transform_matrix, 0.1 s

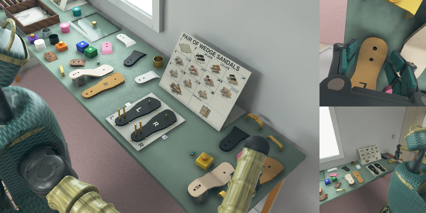R 639 -576 29, 0 0 -100, 3 100 0, 70. Base. Camera -60 -898 1138, 46 54 -70, 76 -65 0
matrix: -1.000 0.027 0.004 0.639 0.027 1.000 0.002 -0.576 -0.004 0.002 -1.000 0.029; gripper: 0.070
base: 0.000 0.000 0.000

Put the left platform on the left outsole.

matrix: -1.000 0.027 0.007 0.640 0.027 1.000 0.002 -0.576 -0.007 0.002 -1.000 0.022
